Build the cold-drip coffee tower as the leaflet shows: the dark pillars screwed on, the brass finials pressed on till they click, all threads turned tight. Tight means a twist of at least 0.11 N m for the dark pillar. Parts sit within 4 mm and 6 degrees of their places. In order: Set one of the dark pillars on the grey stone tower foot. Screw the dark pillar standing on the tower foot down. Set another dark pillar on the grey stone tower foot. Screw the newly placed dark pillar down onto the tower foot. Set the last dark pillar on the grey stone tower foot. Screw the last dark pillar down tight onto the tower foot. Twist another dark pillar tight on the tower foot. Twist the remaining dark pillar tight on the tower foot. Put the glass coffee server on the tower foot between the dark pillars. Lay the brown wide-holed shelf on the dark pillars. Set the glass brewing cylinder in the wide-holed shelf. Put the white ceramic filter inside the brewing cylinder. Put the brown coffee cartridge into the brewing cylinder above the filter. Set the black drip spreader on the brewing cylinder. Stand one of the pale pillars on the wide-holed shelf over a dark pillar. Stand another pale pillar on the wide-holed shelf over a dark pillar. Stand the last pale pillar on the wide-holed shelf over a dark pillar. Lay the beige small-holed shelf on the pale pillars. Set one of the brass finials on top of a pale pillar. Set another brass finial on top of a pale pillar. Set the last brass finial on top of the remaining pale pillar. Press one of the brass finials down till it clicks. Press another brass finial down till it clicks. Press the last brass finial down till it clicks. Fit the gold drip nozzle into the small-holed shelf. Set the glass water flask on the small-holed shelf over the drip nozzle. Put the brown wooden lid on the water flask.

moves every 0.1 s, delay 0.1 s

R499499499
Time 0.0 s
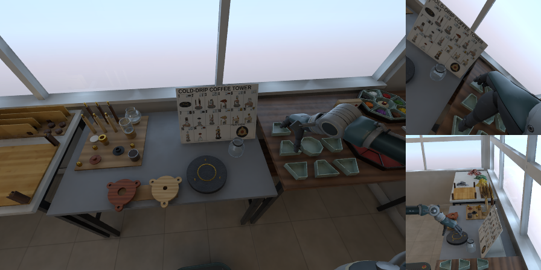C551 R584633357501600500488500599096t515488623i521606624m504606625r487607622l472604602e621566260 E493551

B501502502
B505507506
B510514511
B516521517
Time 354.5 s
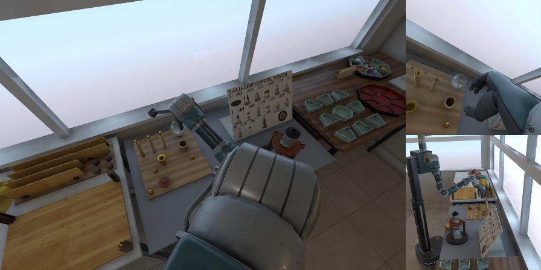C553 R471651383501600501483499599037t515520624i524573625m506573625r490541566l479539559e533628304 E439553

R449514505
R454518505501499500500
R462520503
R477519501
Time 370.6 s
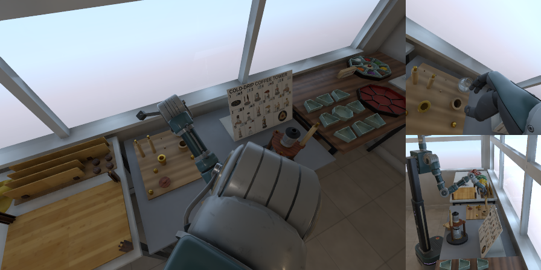C553 R465647378502600501478499598038t515520625i524574626m506574625r490540566l478539560e520633294 E439553

R448516503
R450518502501499501500
R453521501e479491513
R465522501e488492513
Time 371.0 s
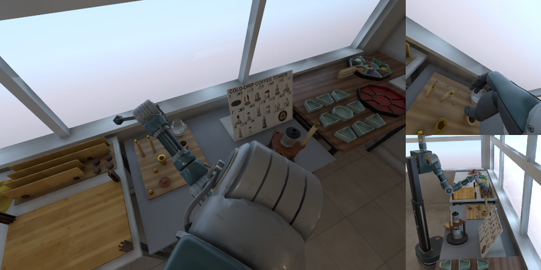C553 R444655379501600501476499597038t515520625i524574626m506574625r490540566l478539560e506631297 E439553

R481520501
R493514499
hold
hold
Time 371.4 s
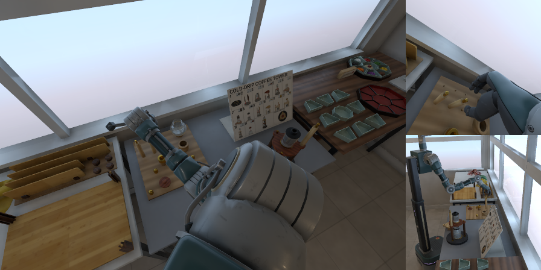C553 R436663380501600502476499597038t515520625i524574626m506574625r490540566l478539560e502630300 E439553

R500499499
hold
hold
hold
R501499498
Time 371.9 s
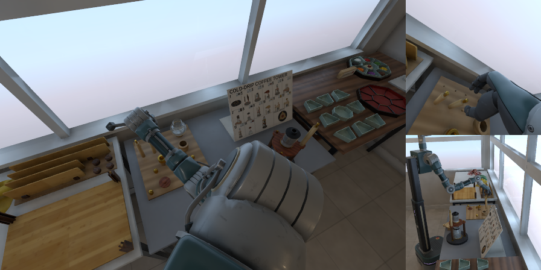C553 R436663380501600502476499597038t515520625i524574626m506574625r490540566l478539560e502630300 E439553

R502499498
R502499498
hold
hold
hold
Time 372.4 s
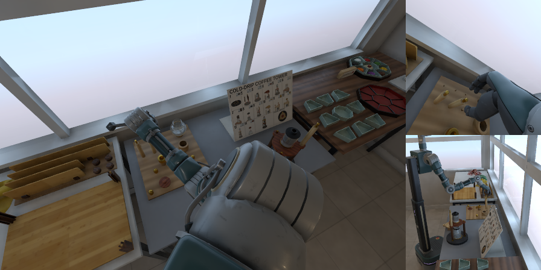C553 R436663380501600502476499597038t515520625i524574626m506574625r490540566l478539560e502630300 E439553

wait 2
R501506499t500506500i500493500m501495500
R502513499
R502522499t500506500i500493500m500495500
R501527499t500505500i500493500m500495500
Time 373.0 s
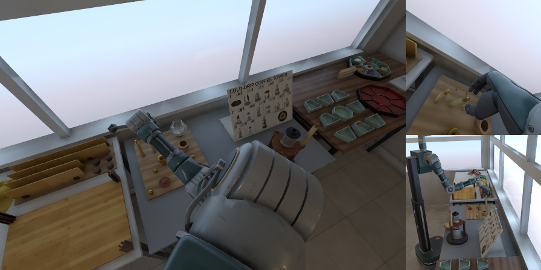C553 R436666380501600502476499597029t515525625i524568626m507569625r490540566l478539560e503630299 E439553

R500525498t500505500i500493500m500495500
R500518498t500505500i500493500m500495500
R500508499t500505500i500493500m500495500
R501502499t500505500i500493500m500495500
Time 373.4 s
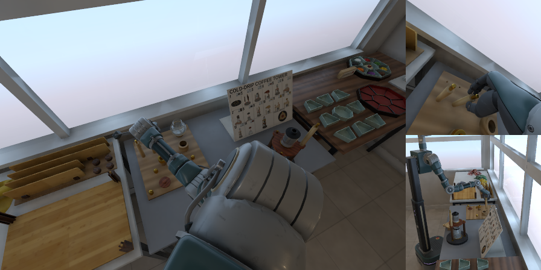C553 R436676380501600501476499597015t515531625i524559626m506563626r490540566l478539560e503630298 E439553

Rt500501500i500492499m500495500
Rt501506498i499496498m500498499
Rt501513495i498495497m500496497r500501498l500500498
Rt502521493i498494497m499494496r500500497l501500497
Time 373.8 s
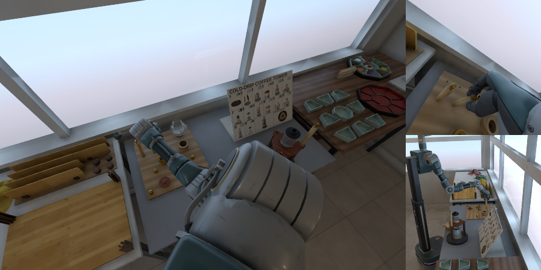C553 R436676380501600502476499597012t515532625i524556626m507561625r490540566l478539559e503631298 E439553

Ri498492497
Rt502517495m499492497r500500497l501501497
Rt502515495m500491496r500500497
Rl500500498
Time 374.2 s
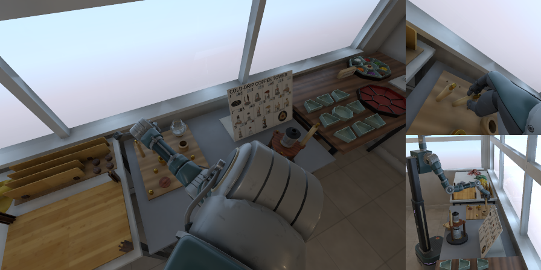C553 R436676380501600502476499597010t515534624i524556626m505562625r490540562l479540556e503631298 E439553

Rr500500497l500500498
hold
R500497499r500501497l500501498
R500490499
R502482499
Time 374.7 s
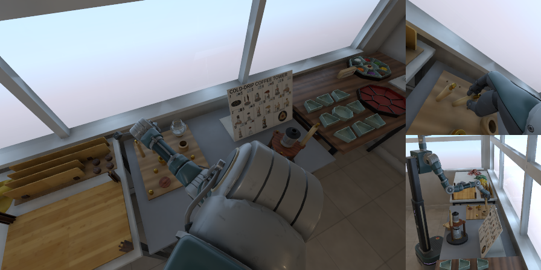C553 R436676380501600502476499597010t515534624i524556625m506562625r490540559l479540553e503631298 E439553

R513473499r500501498l500501498
R526468499
R539470499
R547475499r499502499
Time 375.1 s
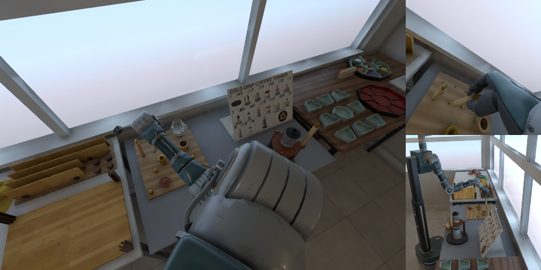C553 R444664380501600502476498597010t515534624i524556625m506562625r490542556l478541551e510632298 E439553

R552479499
R552480500
R552481500
R552482500
